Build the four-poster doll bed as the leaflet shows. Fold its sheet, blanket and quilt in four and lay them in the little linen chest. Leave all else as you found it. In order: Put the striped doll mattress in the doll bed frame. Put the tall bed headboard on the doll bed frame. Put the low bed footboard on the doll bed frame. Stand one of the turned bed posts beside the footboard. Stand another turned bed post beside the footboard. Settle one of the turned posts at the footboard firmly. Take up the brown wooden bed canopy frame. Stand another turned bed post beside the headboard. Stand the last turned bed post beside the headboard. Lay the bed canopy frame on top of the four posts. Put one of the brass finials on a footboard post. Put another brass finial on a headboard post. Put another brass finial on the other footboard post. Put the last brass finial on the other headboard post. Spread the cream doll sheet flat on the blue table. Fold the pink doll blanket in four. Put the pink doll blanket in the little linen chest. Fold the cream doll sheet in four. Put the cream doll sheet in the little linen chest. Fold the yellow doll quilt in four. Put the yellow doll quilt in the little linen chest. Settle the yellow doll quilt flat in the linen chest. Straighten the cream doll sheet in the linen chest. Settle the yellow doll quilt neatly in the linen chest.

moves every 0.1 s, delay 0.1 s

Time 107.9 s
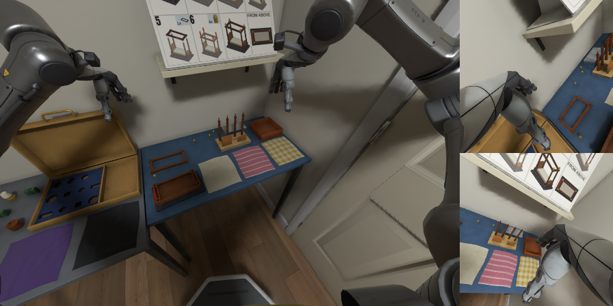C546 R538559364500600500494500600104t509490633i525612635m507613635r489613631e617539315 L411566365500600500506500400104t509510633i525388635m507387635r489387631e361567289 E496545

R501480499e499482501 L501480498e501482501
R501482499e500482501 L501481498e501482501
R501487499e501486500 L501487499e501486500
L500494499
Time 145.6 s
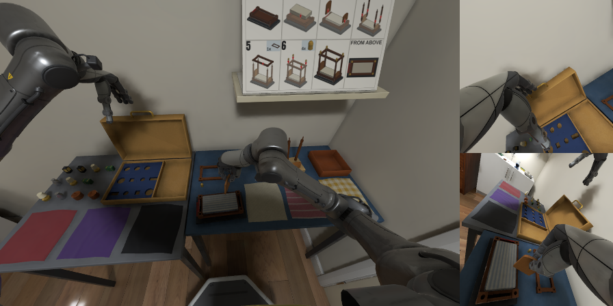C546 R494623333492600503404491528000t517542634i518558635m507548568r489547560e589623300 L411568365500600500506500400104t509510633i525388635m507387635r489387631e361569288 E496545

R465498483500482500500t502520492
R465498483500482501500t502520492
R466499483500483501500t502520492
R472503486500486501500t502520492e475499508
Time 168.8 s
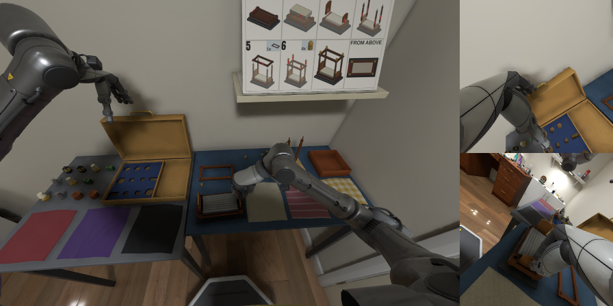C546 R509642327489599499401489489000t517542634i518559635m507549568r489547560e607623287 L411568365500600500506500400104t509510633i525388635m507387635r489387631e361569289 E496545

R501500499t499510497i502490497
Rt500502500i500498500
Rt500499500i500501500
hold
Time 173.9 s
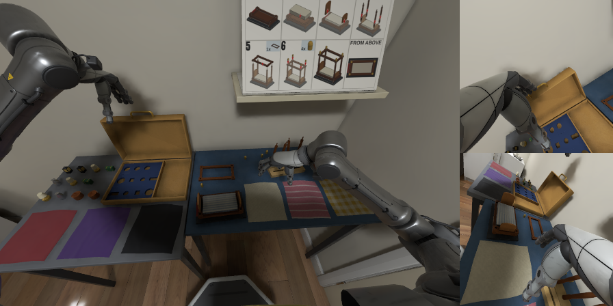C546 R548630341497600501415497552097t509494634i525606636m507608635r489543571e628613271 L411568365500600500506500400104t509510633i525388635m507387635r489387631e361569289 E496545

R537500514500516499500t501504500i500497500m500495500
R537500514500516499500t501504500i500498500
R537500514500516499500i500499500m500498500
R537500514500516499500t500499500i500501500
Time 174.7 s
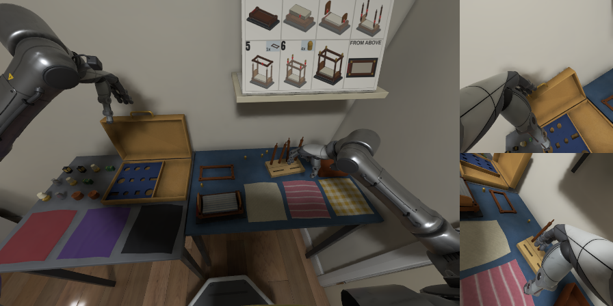C546 R578630353499600501445499584081t511503634i525601636m507598635r489543571e634610261 L411568365500600500506500400104t509510633i525388635m507387635r489387631e361569289 E496545

R536500515500516499500t501504500i500495500m500495500
R535500516500516499500t501504500i500497500m500496500
R532500519500516499500t501504500i500496500m500495500
R527500524500514499500t501504500
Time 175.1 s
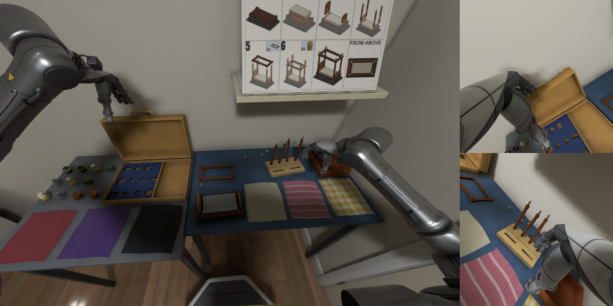C546 R593631360499600500465500594071t512507634i525596636m507593635r489543571e634610260 L411568365500600500506500400104t509510633i525388635m507387635r489387631e361569289 E496545

R520500529500512499500t501504500i500495500m500495500
R512500534500508499500t501504500i500497500
R505499537500504499500t501504500i500497500m500496500
R499499538501503499500t501504500i500497500
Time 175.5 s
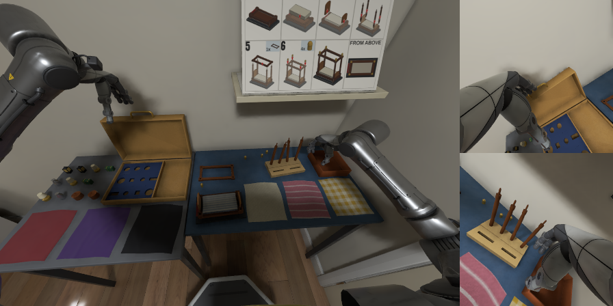C546 R599631373499600499477501597061t512512634i525592636m507588635r489543571e631609270 L411568365500600500506500400104t509510633i525388635m507387635r489387631e361569289 E496545

R497500535t501504500i500497500m500497500
R496500530501502499500i500496500
R496499525t500503500i500496500
R497499519501501500500i500496500
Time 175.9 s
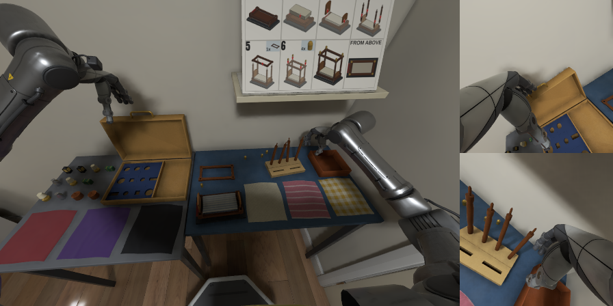C546 R598632386500600499480501598053t513516634i525587636m507585635r489543571e626608281 L411568365500600500506500400104t509510633i525388635m507387635r489387631e361569288 E496545

R498499512501501500500t500504500i500499500m500497500
R499498505t500499500i500499500m500499500
Rt500499500i500499500
Rt500499500
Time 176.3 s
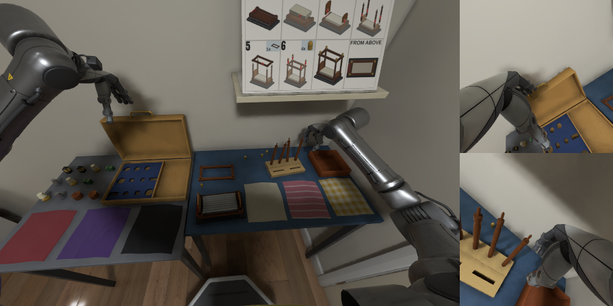C546 R598631390500600500481500598051t513517634i525585636m507583635r489543571e625607284 L411568365500600500506500400104t509510633i525388635m507387635r489387631e361569288 E496545

hold
hold
hold
R499500499
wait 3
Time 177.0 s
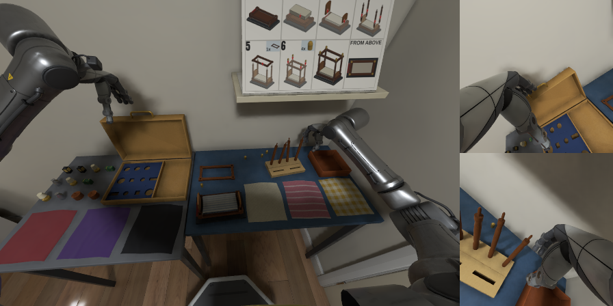C546 R598632390500600500481500598050t513517634i525584636m507584635r489543571e625608284 L411568365500600500506500400104t509510633i525388635m507387635r489387631e361569288 E496545

R495499498t500501500i500499500
R490499498i500498500m500499500
R486499498t500504499i500497499m500498499r500500499
R486499498t500501500i500499500m500499500r500500501
R486498497r500500501
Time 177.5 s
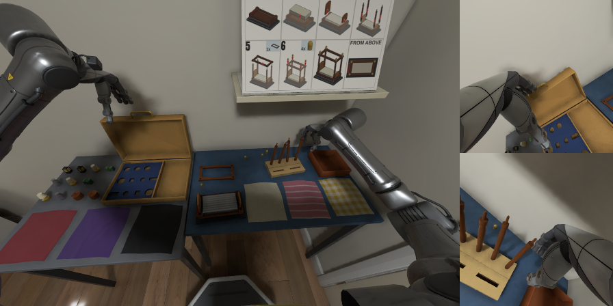C546 R594632389500600500481500598046t514520634i525582635m506582635r489543571e623609285 L411568365500600500506500400104t509510633i525388635m507387635r489387631e361569288 E496545

R487498497t500500501i501500500m500499500
R487499498t500504500i500497500r500500499
R487499497t500501500
R490499494i500499500
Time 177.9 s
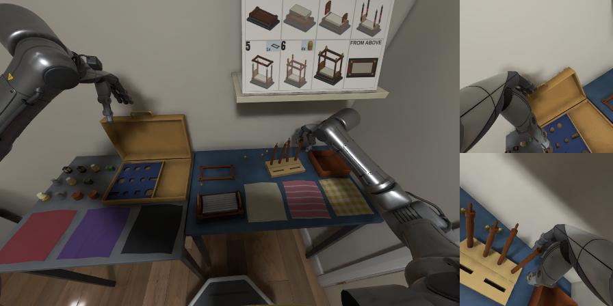C546 R588632389500600500481500598044t514521634i525581636m506581635r489543571e621610286 L411568365500600500506500400104t509510633i525388635m507387635r489387631e361569288 E496545

R495499492t500505499i500498499m500497499
R498499493t500501500i500498500m500499500
Ri500499500m500501500
Rt500506499i500496499m500498500r500500499
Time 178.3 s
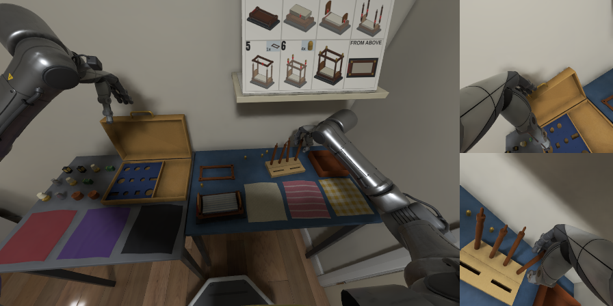C546 R586631387500600500481500598040t514523634i525578635m506580635r489543571e621611285 L411568365500600500506500400104t509510633i525388635m507387635r489387631e361569288 E496545

Rt500501500i500499500m500499501r500500501
Rt500501500i500499500m500496500r500500501
Rt500502501i500497501m500496501
Ri500496500m500495500
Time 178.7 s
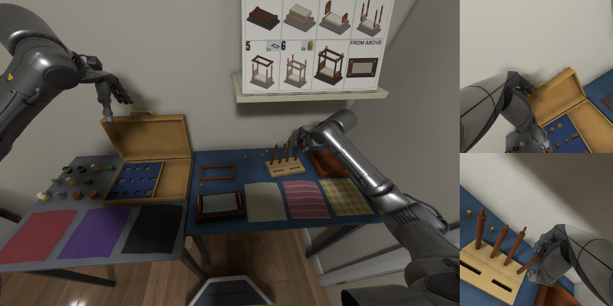C546 R586632387500600500481500598036t514525634i525576635m506577635r489543572e621611285 L411568365500600500506500400104t509510633i525388635m507387635r489387631e361569288 E496545

Rt501504500i500495500m500495500
Rt501505500i500495500m500495500
Ri500495500m500495500
Rt501504500i500495500m500495500
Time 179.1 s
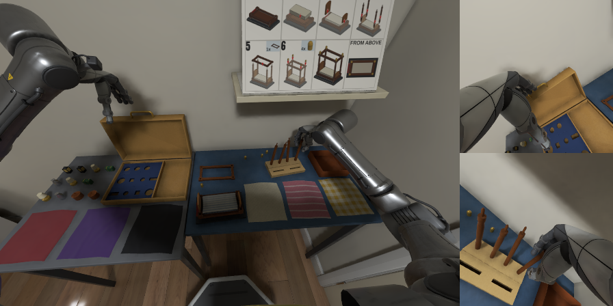C546 R586632387500600500481500598024t515530634i525570636m506571635r489543572e621611285 L411568365500600500506500400104t509510633i525388635m507387635r489387631e361569288 E496545

Rt501504500i500495500m500495500
Rt501504500i500495500m500495500
Rt501504500i500495500m500495500
Rt501504500i500494500m500495500
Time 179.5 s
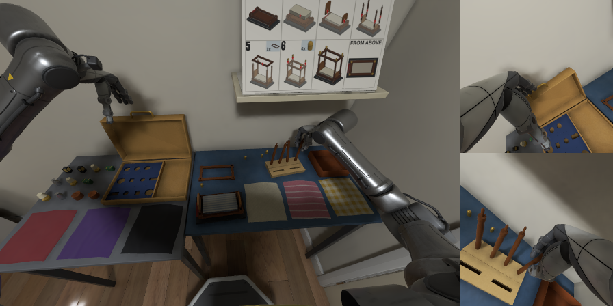C546 R586632387500600500481500598013t516535634i525564636m506565636r489543572e621611285 L411568365500600500506500400104t509510633i525388635m507387635r489387631e361569288 E496545

Rt501504500i500494500m500495500
Rt500499500i500497500m500495500
Rt500499500i500500499m500495500
Rt501505499i499496499m500499499r500500499
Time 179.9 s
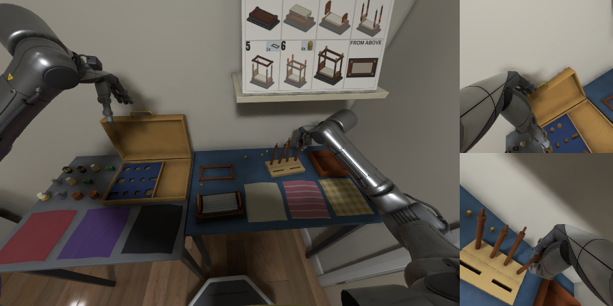C546 R586631387500600500481500598007t516536635i526560636m506558636r489543572e621611285 L411568365500600500506500400104t509510633i525388635m507387635r489387631e361569288 E496545

Rt501511497i499494498m500498498r500500497
Rt501512497i499493498m500498498
Rt501511497r500500497
Rt501510497i498492497r500500497
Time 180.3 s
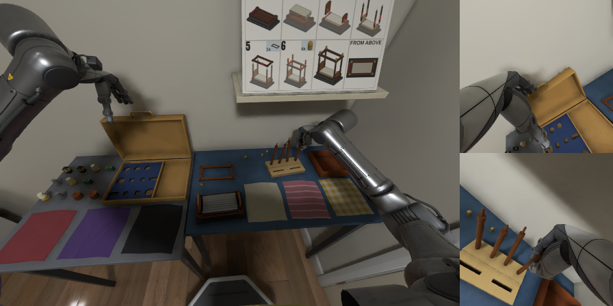C546 R586632387500600500481500598002t517539634i527560636m506556634r489543569e621611285 L411568365500600500506500400104t509510633i525388635m507387635r489387631e361569288 E496545

Rt501509497r500500497
Rt501509497r500500497
hold
Rt501509497r500501497
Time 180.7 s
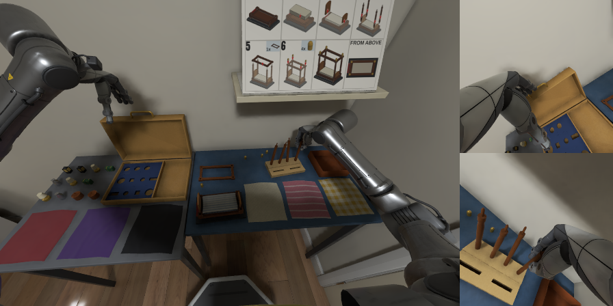C546 R586632387500600500481500598002t517539634i527560636m506555634r489544565e621611285 L411568365500600500506500400104t509510633i525388635m507387635r489387631e361569288 E496545

R500498499t501511496i497490496m500498499r500501497
R500494498501500500500t502518494i496487495m500496498
R500489496502500501500t502519493m500495498r500501498
R500487491503499501500t502519493i497486495m500497498
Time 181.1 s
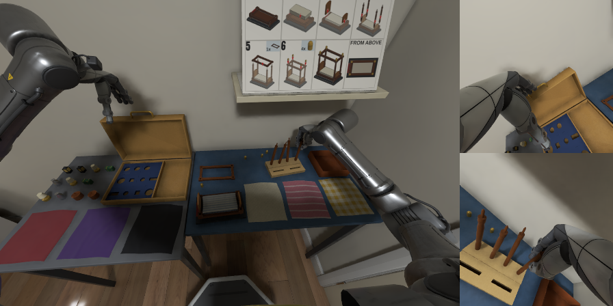C546 R586630386500600501481499598000t517540634i526560636m507553633r489545561e622611284 L411568365500600500506500400104t509510633i525388635m507387635r489387631e361569288 E496545

R499487485t501518493i497485494r500502499
R498489475501497500500t501518494i496484494
R496494467500496500500t501516494m500500501
R494497461500495500500t501516494i495483493
